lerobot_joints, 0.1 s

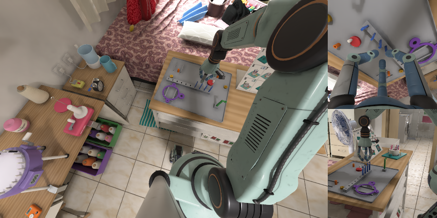R joints -11 30 96 -2 46 -91, 500 96 137, 0 0 -100, -23 97 0, 19, tips 0 -18 146, 15 9 146, -15 9 147. Torso joints 280. Base. Camera 26 225 704, 35 10 -93, 26 -96 0
{"j1.pos": -10.7, "j2.pos": 30.0, "j3.pos": 96.3, "j4.pos": -2.1, "j5.pos": 46.5, "j6.pos": -91.4, "grip.pos": 14, "thumb_x.pos": 0.0, "thumb_y.pos": -18.2, "thumb_z.pos": 146.2, "index_x.pos": 15.1, "index_y.pos": 8.6, "index_z.pos": 146.3, "middle_x.pos": -15.3, "middle_y.pos": 8.8, "middle_z.pos": 146.6, "t1.pos": 280.0, "forward.pos": 0.0, "left.pos": 0.0, "turn_left.pos": 0.0}

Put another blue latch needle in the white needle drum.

{"j1.pos": -13.0, "j2.pos": 32.2, "j3.pos": 94.6, "j4.pos": -2.5, "j5.pos": 46.1, "j6.pos": -98.8, "grip.pos": 14, "thumb_x.pos": 0.0, "thumb_y.pos": -18.3, "thumb_z.pos": 146.2, "index_x.pos": 15.2, "index_y.pos": 8.6, "index_z.pos": 146.3, "middle_x.pos": -15.1, "middle_y.pos": 8.6, "middle_z.pos": 146.5, "t1.pos": 280.0, "forward.pos": 0.0, "left.pos": 0.1, "turn_left.pos": 0.0}
